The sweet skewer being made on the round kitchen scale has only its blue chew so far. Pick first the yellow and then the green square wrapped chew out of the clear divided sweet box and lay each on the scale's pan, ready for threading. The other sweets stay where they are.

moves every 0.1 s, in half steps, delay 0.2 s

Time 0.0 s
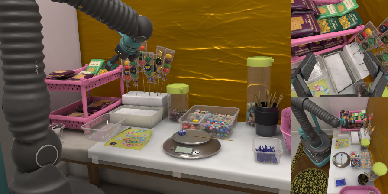C514 R470538548462552576571463560096e426473443

hold
R504502499500504500500
R508504499499512503495
R516508496498522505500
R521512494498530507500
R525514493498536507500
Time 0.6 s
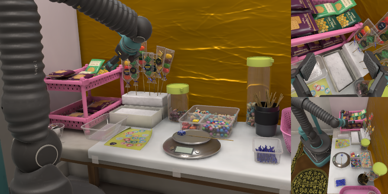C514 R472538548465552578575465556096e425473442

R527514492496538508489
R529514492497538510500
R530516494497538510500
R530518494497538510500
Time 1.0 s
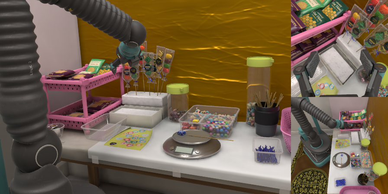C514 R477541546483552584588470536083e421473439

R529516492499538509492
R531516491499538509500
R531516491497538510500
R531518491498538511500
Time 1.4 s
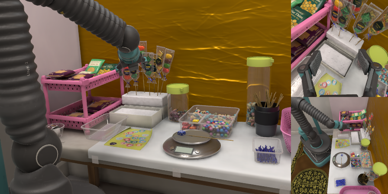C514 R483545545503552585597477511075e418473436

R531516491500536511492
R531518491500536511500
R531518491500538511500
R531518491500538511500
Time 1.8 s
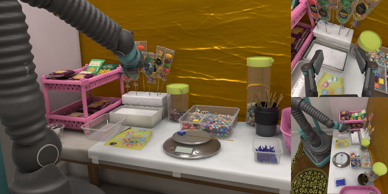C514 R490549543521554582598486485067e417473434

R533518490500538511492
R532518488500538511500
R532520488500538511500
R533520490499538509500
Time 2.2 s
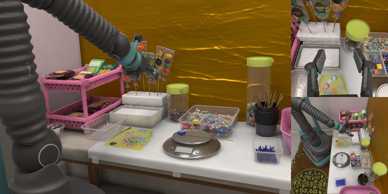C514 R497552541538556573591493459059e418473435

R533520490499538509492
R532520488501538508500
R532520488501538508500
R533520490498538507500
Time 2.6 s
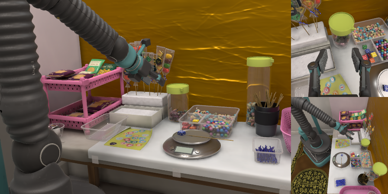C514 R503557538552560561576499435051e421473437

R533518490498538507493
R532520488500538506500
R532520488500538506500
R532520488499538504500
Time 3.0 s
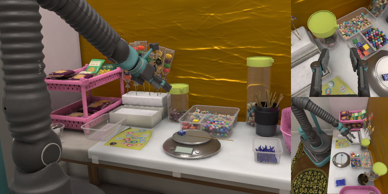C514 R510561536563563545556503417044e425473443

R532522488498540505493
R532520488499540503500
R530520489498538501492
R532522488498538501500
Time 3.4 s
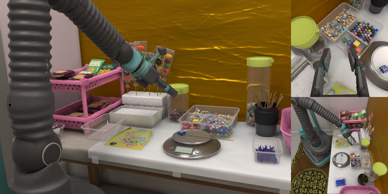C514 R517565534571566525530504405037e431473451

R532522488498540501500
R532522488498540501500
R532522488497538499500
R534524488497538499500
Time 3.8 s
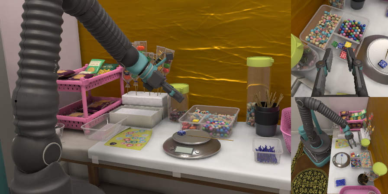C514 R524570531574567504502503400030e437475461

R534526488497538497500
R531526487495536498500
R528524488495532498500
R524518491497526497500
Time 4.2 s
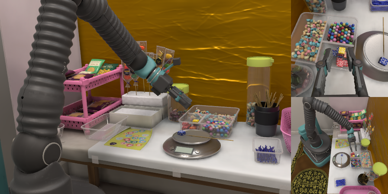C514 R531575529573566482475501403030e444479472

R518514496499518498500
R509508497499510498500
R504504499
R502500499500500500500
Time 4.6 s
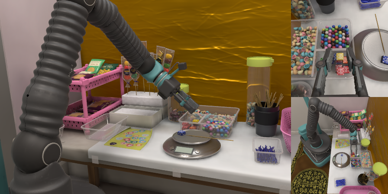C514 R535579527570565469459500409030e451484480

hold
hold
R502512499500498500500
R504526499500496500500
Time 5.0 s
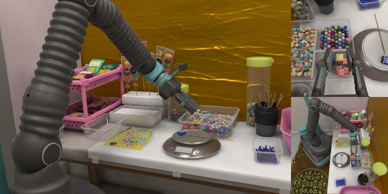C514 R535579527570564468458500409030e451484481

R505534496
R505534496500498500500
R505530496
R504520499
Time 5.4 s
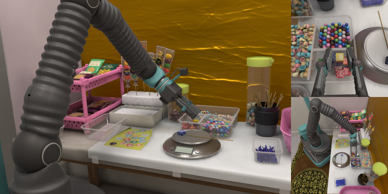C514 R536584526570564469460500408030e453485483

R502510499
hold
hold
R500500500500500500487
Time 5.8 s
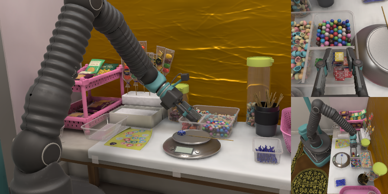C514 R537588526570564470460500408030e455487485

hold
hold
hold
hold
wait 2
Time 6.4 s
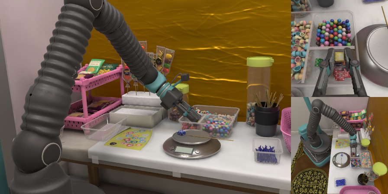C514 R537588526570564470460500408020e455487485

hold
R499486496501494502500
R498474490499486504500
R498472484500478506500
R496482478499470509500
R495486474500464511500
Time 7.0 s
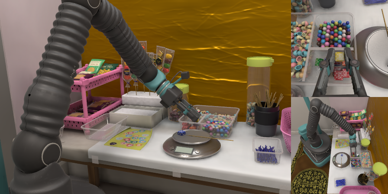C514 R537586525571565473465499406019e453485481

R492488473502462510500
R494490470501462508500
R494490470500462506500
R494492470499462504500
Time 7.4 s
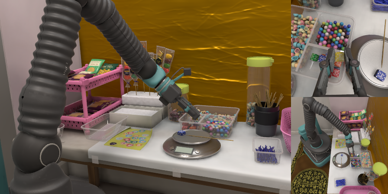C514 R536582520571570490488498401019e448479469

R491494469499462504500
R493498469499462504500
R493498469501462504500
R492498467501462502500
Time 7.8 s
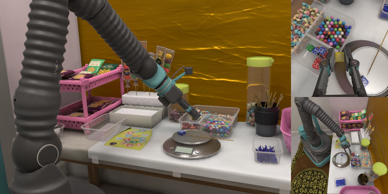C514 R534581514568573509516497401019e442475458

R492498467501462502500
R492502467500462500500
R492502465500462500500
R491504463502462499500
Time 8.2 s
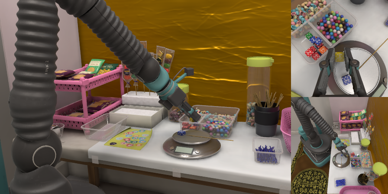C514 R533580507561574528543498410019e437474450

R491504463504462499500
R491506463503462497500
R491506463505462496500
R493506464507462495500
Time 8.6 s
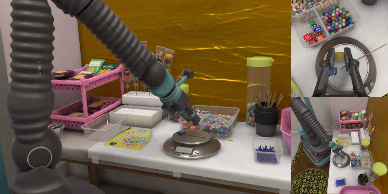C514 R531581500552573545566499425019e435473446

R493506464509464497500
R492504467509468497500
R492502471509472497500
R494502479508480497500
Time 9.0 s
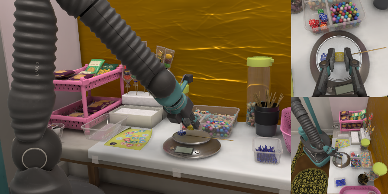C514 R529582492540569561584500446019e439474444

R497502486506486498500
hold
hold
hold
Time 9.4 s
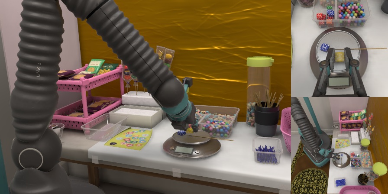C514 R527583487531564570592500460019e444474443

R499514498
R501528496
R501528497
R500520500500500500511
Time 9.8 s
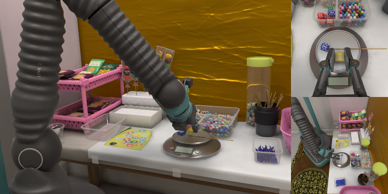C514 R527583487530564571592500461019e445475443

R500510500
hold
hold
hold
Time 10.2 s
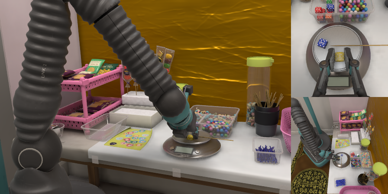C514 R528588487530564571592500460020e449476443

hold
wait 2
R499484503
R500470506499498503500
R502468525494496506500
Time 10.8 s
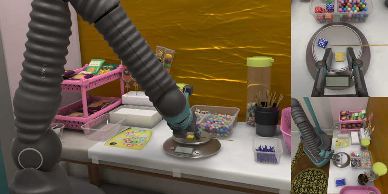C514 R528588487530564571592500460031e449476443

R505476543490492512492
R504488558486492514500
R504496564484492514500
R505500568483494512500
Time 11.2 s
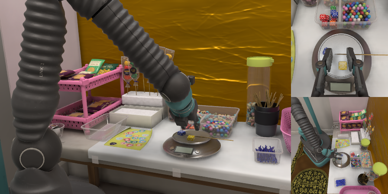C514 R528582493523569568593504464031e445475444

R508502569483496512491
R508502569484498508500
R507502568483500506500
R507500568484502504500
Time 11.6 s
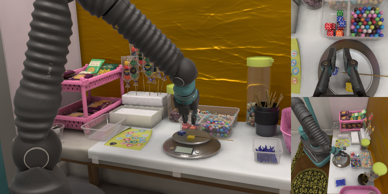C514 R530582507514579559594508467013e449476449

R508500569485504501486
R508500569487506498500
R507500568489506498500
R507500559490506497500
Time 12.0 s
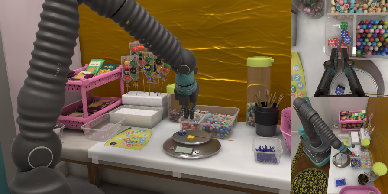C514 R531582522513586549593506464000e453477456

R506500551492506496500
R505500537497506497500
R502500525497504497500
R502500512499502498500
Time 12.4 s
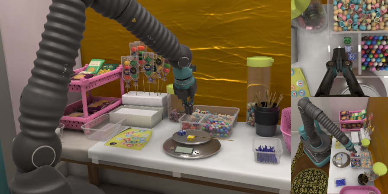C514 R533583534517589542592501460000e455479462

hold
hold
R499498498
hold
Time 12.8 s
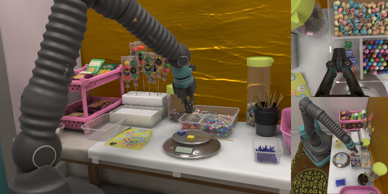C514 R533583536519589542591500459000e456480464

hold
R507506502495500504500
R515510501488500509500
R524516502481498511500
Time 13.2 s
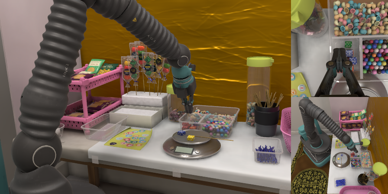C514 R533583536518589541591500459000e455480464

R530520502474498511500
R530526502474500510500
R526528501477502508500
R518528502487502505500
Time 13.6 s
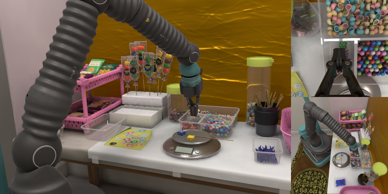C514 R538586536511595528591501460000e462484469

R510526503494500500500
R503518503
R499510503
R496504501500500500500
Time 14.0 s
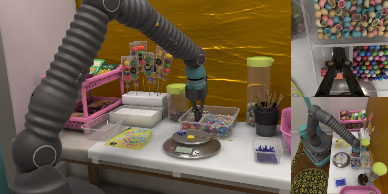C514 R542592537509598519591500459000e469488475

R494502502
R495502504
R493502505
R493502505
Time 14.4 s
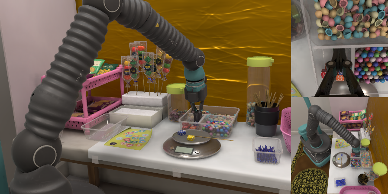C514 R541593537509598519591500459000e469489475

R493502505
hold
hold
hold
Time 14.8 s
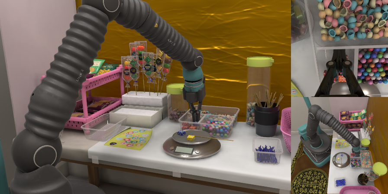C514 R540593538509598519591500459000e468489476

R499506498
R499512498
R500512500
R500508500
R496504501
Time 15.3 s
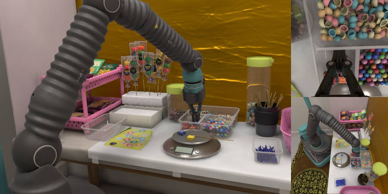C514 R540595538509598519591500459000e469489476

R492504503
R487504505
R487504505
R491500503
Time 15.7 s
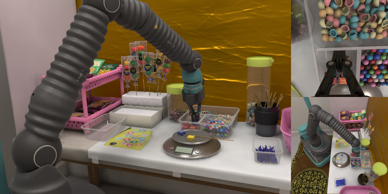C514 R539595538509598519591500459000e469489476

R496494501500500500520
R502492499
R506494498
hold
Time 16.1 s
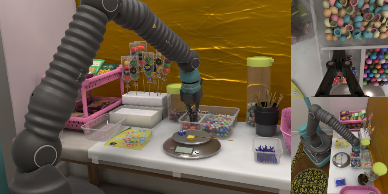C514 R537594539509598519591500459000e467488476

hold
hold
hold
R498502501
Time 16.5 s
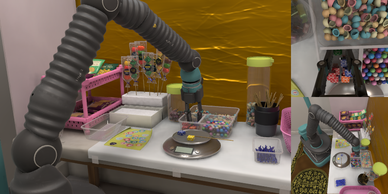C514 R538594539509598519591500459026e468488476

R496504501
R496510501
R498514501
R500512500
R500504500
